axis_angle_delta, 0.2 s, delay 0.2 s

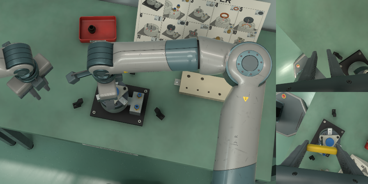R 478 85 219, 0 0 -100, 96 29 0, 79. L 474 306 160, 0 0 -100, 83 -56 0, 29. Base. Camera 119 -40 1328, 32 3 -95, 13 -99 1

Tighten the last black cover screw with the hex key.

right position: 0.0 0.0 -0.1; rotation: 0.00 -0.01 1.00 62.0; gripper: 6.9
left position: 0.0 0.0 0.0
base: 0.0 0.0 0.0
